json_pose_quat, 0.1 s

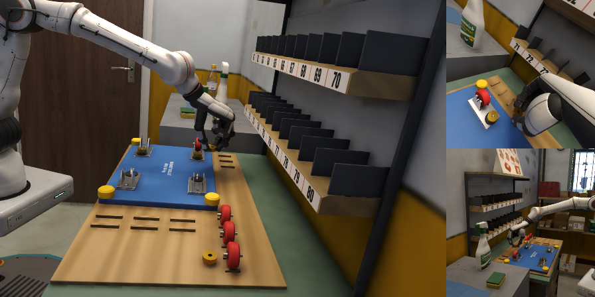R 644 276 103, 2 11 -99, 75 65 9, 19, tips 21 46 176, 34 85 178, 9 87 178, -15 61 80, -31 60 72. Base. Camera 888 -692 423, -20 93 -31, 96 24 12
{"arm": {"position": [0.644, 0.276, 0.103], "rotation": [0.012, -0.414, -0.908, -0.054], "gripper": 0.019, "thumb": [0.021, 0.046, 0.176], "index": [0.034, 0.085, 0.178], "middle": [0.009, 0.087, 0.178], "ring": [-0.015, 0.061, 0.080], "little": [-0.031, 0.060, 0.072]}, "base": [0.000, 0.000, 0.000]}

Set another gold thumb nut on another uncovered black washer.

{"arm": {"position": [0.646, 0.213, 0.099], "rotation": [0.022, -0.344, -0.938, -0.028], "gripper": 0.004, "thumb": [0.024, 0.067, 0.170], "index": [0.032, 0.075, 0.174], "middle": [0.008, 0.076, 0.174]}}
